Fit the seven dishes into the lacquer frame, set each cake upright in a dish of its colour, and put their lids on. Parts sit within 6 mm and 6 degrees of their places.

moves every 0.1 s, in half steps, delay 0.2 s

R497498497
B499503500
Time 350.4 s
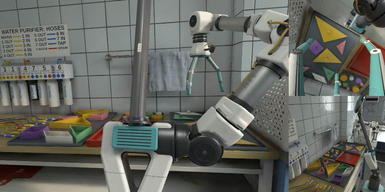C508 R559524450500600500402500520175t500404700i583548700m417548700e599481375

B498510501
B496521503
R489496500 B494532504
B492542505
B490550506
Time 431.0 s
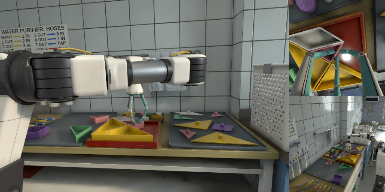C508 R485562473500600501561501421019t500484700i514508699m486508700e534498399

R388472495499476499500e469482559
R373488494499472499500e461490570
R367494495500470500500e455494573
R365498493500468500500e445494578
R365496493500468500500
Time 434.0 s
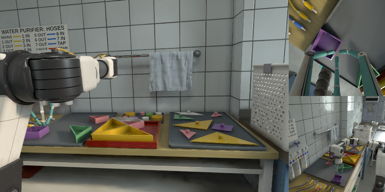C508 R367564471500600500600500503019t500484700i514508699m486508700e455495456

R497544497
R500534497
R499520499
hold
hold
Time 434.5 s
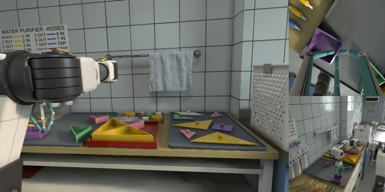C508 R367571471500600500600500503019t500484700i514508699m486508700e455499457

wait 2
Rt500505500i496497500m505497500
hold
Rt500505500i496497500m505497500
Rt500505500i496498500m505497500
Rt500505500i495498500m505497500
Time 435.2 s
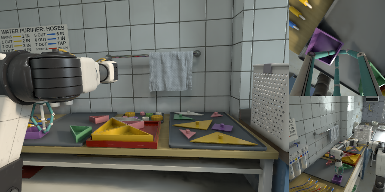C508 R367572471500600500600500503010t500489700i510506700m491506700e455500457

Rt500500499i499500500m506496500
Rt500507497i493495497m509494496
Rt500519492i479487489m522487488
Rt500529487i468481481m533480479
Rt500530486i466480480m534478478
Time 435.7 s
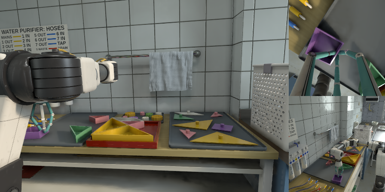C508 R367572471500600500600500503002t500491699i506504699m495504700e455500457

R497494497
R497484497
R497466497
R499442499
R513428498499498501500
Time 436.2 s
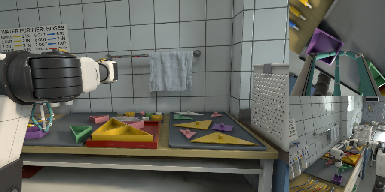C508 R367571471500600500600500503000t500493698i504504698m497504699e455498457

R537422499497494500500
R569434500500490500500
R600454499500488500500
R620474499500486500500
R632488498499484499500
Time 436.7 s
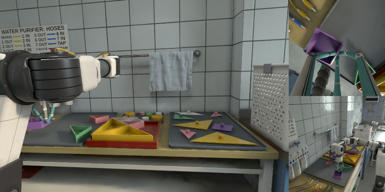C508 R374557471500600500600500507000t500493698i504504698m497504699e464492455

R636496500499482499500
R637498498499482499500
R636498500500482500500
R636498500500482500500
R636498500499482499500
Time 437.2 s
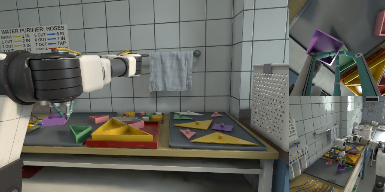C508 R403555471500600500598500519000t500493698i504504698m497504699e490494446

R637498498499482499500e609502424
R637496498499482499500e601504420
R636496500501482499500e600508413
R636496500501482499500e590510412
R636498500500482500500e580508410
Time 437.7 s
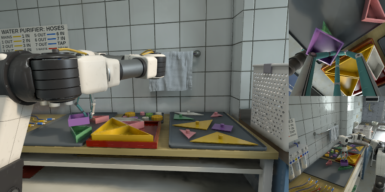C508 R432555471499600500595501532000t500493698i504504698m497504699e513495429

R636498500499482499500
R636498500499482499500
R636498500499482499500
R636496500501484499500
R636496500501484499500
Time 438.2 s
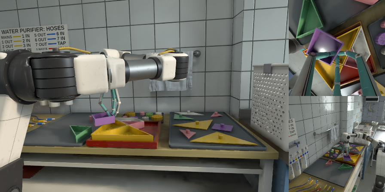C508 R462556471500600500590501544000t500493698i504504698m497504699e528497410

R636496500501482499500
R630496500500482500500
R619498500499484499500
R596500498499488499500
R571504498500490497500
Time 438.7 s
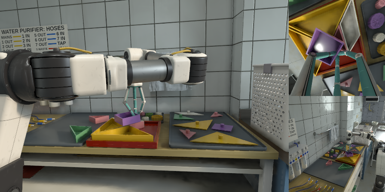C508 R490556471499600500583501555000t500493698i504504698m497504699e536498394

R544504498
R521504498
hold
R499498499500500500500
hold
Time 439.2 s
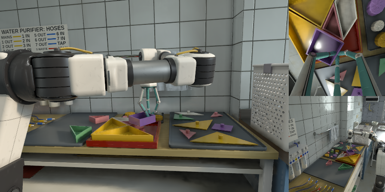C508 R503557470500600500580500560000t500493698i504504698m497504699e538499390

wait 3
R496496499
hold
hold
R496504499500502503500
R497514497499502504500
R497528497
R499536499
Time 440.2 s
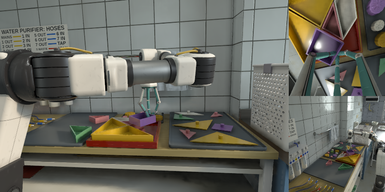C508 R503558470500600500581501559000t500493698i504504698m497504699e538499390

R499540499e503506494
R497540497
R497534497
R497528497
hold
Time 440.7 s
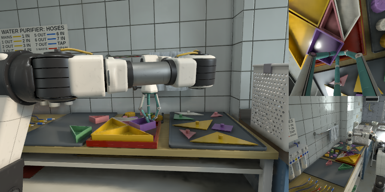C508 R503566470498600499581502559000t500493698i504504698m497504699e538501389

hold
R499500499
hold
hold
hold
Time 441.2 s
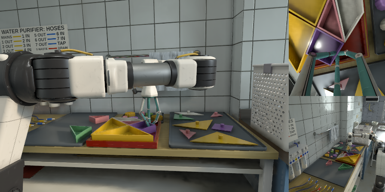C508 R503569470498600499581502559000t500493698i504504698m497504699e538502389

Rt500515494i483489492m518489491
Rt500499500i500500501m500500501
Ri501500500m499500500
Rt500499500i501500500m499500500
Rt500499499i501501499m499501499
Rt500498499i502501499m498501499
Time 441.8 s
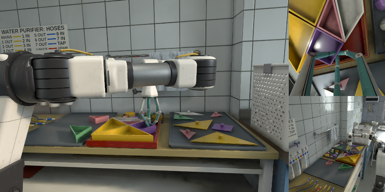C508 R503569470498600499581502559005t500490699i506505699m495505700e538502389

Rt500494500i505502500m492503499
Ri506502501
Rt500498501m495502500
Rt500500501i503501501m498500501
R497494497
R497484497
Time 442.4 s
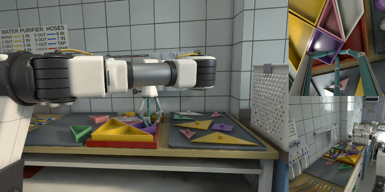C508 R503569470498600499581502559018t500484699i513508699m487508699e538502389

R496466499
R497444500
R482436510500496500500
R454438528503488500500
R425454547503478500500
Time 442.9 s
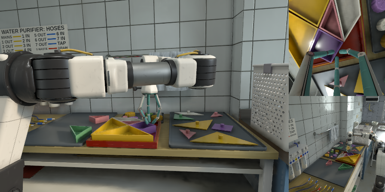C508 R503562471498600499581502559019t500484700i513508700m486508700e538500390

R404474563504472498500
R391488570504468498500
R386494573506466497500e447492596
R384496575506464497500e441488593
R384496575506464497500e434494595
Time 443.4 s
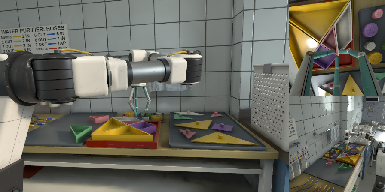C508 R484557484499600501568500574019t500484700i513508700m486508700e530498408

R386498573504464498500e430496591
R387500575506466500500
R387498575507466498500
R386496573507466498500
R386498573506466497500
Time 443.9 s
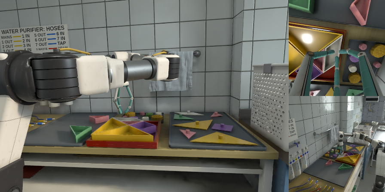C508 R461556501499600504546496589019t500484700i513508700m486508700e515496428

R386498576506466497500
R386498573507464496500
R386498573507464496500
R393502569507466496500
R405510562506472497500
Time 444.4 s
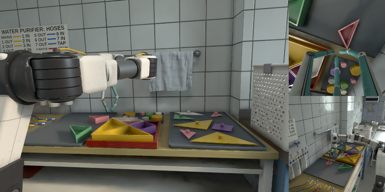C508 R437557518500600507522493597019t500484700i513508700m486508700e493495444

R425520547504478498500
R450528529504486498500
R473528516503492500500
R489518506503496500500
hold
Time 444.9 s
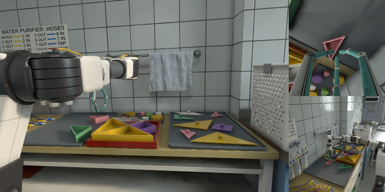C508 R423561528501600510507490599019t500484700i513508700m486508700e478496451

hold
hold
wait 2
R500498497
hold
hold
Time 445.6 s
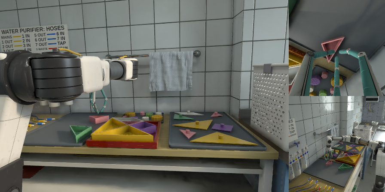C508 R423562528501599510506490599019t500484700i513508700m486508700e478497451

hold
R497498497
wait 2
R497506497
R497516497
R497532497
R497544497
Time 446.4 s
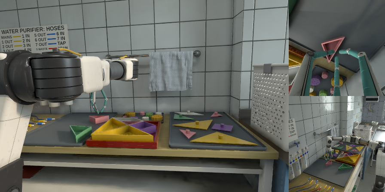C508 R423563528501599510506490599019t500484700i513508700m486508700e479498451

R497544497
R499534499
R499518499
hold
hold
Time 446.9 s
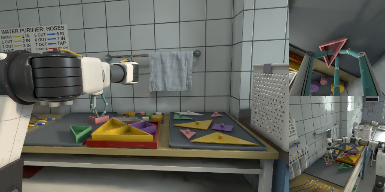C508 R423571528501599510506490599019t500484700i513508700m486508700e479501451

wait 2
Rt500505500i496497500m505497500
hold
Rt500505500i495497500m505497500
Rt500505500i495498500m505497500
Rt500501500i495497500m505497500
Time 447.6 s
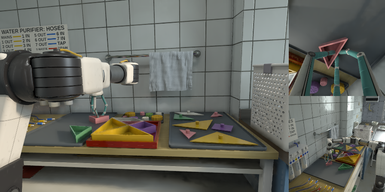C508 R423572528501599510506490599010t500489700i510506700m490506700e479502451

Ri495497499m506497499
Rt500503499i498498499m503498499
Rt500515495i486492493m514491493
Rt500525489i473484485m527484485
Rt500531485i464478478m536478477
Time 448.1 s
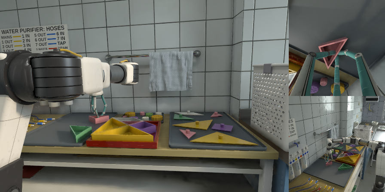C508 R423572528501599510506490599002t500491700i505504699m495504700e479502451

R497492497
R497484497i466478479
R497466497
R499444499
R505426491500504500500
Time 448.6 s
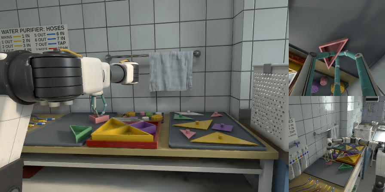C508 R423570528501599510506490599000t500493698i504504699m497504699e479501451

R518418478499512501500
R540428455499524501500
R565448435497536503500
R583470419496546504500
R593486409496550504500
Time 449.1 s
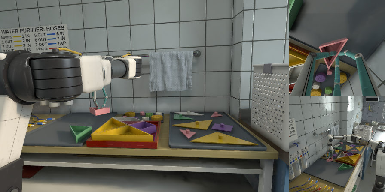C508 R429556523501599510518490598000t500493698i504504699m497504699e486494448

R595494406496552504500
R595496403496554504500
R595496403496554504500
R594498404494554503500
R594498404494554503500
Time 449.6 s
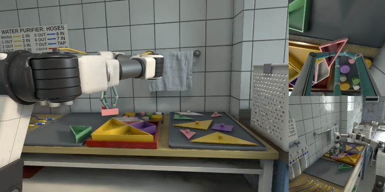C508 R449555503501600508553493584000t500493698i504504699m497504699e509495433

R595498406494554503500e586502405
R597496404494554503500
R597496404494554503500
R595496403494554503500
R595498406496554502500
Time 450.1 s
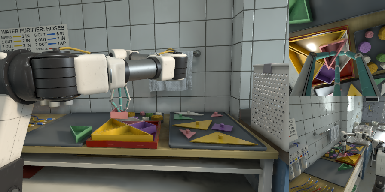C508 R469555482500600505582497557000t500493698i504504699m497504699e527496413

R594496404496554502500
R594496404496554502500
R594496404496554502500
R595496406496554502500
R590496409496552502500
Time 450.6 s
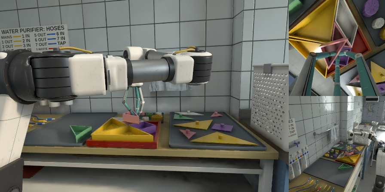C508 R490555462500600503598499521000t500493698i504504699m497504699e538498388

R582498418496546502500
R565500432496538499500
R548504449496528499500
R530506468499518499500
hold
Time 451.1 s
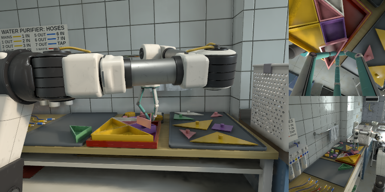C508 R506555446500600500599500489000t500493698i504504699m497504699e542499366

R504502493
hold
hold
hold
R496500499499500499500
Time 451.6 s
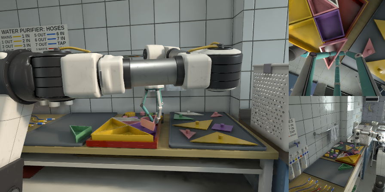C508 R508556444500600500599500485000t500493698i504504699m497504699e542499363

R493504499498500493500
R492516500498500490500
R490526499498500487500
R493534499498500490500
R493536499
R496536499
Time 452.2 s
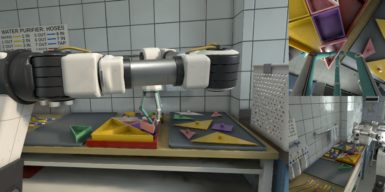C508 R508561444506600499599494485000t500493698i504504699m497504699e542500366

R496536499
R499532499
R499524499
R497514497
hold
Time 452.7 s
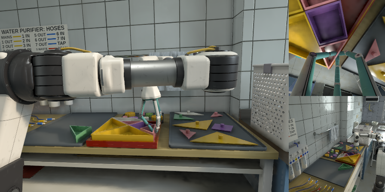C508 R507568444507600498599493486000t500493698i504504699m497504699e542501366

hold
hold
Rt500521491i474483486m527483485
Rt500507497i491494496m509494496
Rt500499500i501500500m499500500
Rt500499500i501501500m499501500
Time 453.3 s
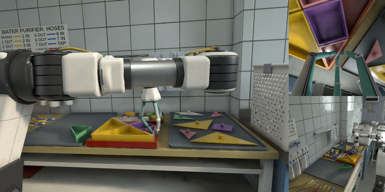C508 R507569444507600498599493486000t500492698i504504699m496504699e542501366

Rt500499500i501501500m499501500
Rt500499500i501501500m499501500
Rt500495500i506502500m494502500
Rt500493500i507502500m493502500
R499498499t500495500
Rt500499501m497501500
R499496499i501500500
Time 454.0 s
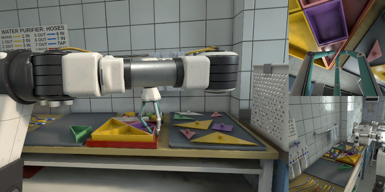C508 R507569444507600498599493486017t500484699i512508699m488508700e542501366

R499488499m499500500
R496478499
R496458499
R492440500
R468436505500502500500
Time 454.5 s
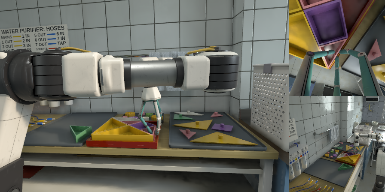C508 R507567444507600499599493485019t500484700i513508699m486508700e542500366

R435444510
R403462518501504501500e490490571
R382480523500504503500e486492584
R372490524500504503500e481488592
R369496524500504503500
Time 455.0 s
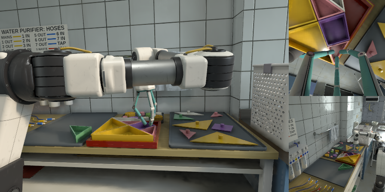C508 R497557446506600499598493484019t500484700i513508699m486508700e541499377

R366498524502504504500
R366498524502506504500
R366498524500506506500
R369498524
R369498524502504504500e439492602
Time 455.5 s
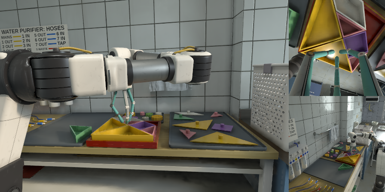C508 R469557453504600499598496481019t500484700i513508699m486508700e533497401

R369498524502504504500
R369498524502504504500
R370500523502504504500
R383508521502504504500
R401516516502504504500
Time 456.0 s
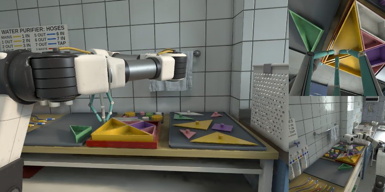C508 R442557459502600499597498478019t500484700i513508699m486508700e518496424

R431526511
R458528507
R480522500
R493512499
hold
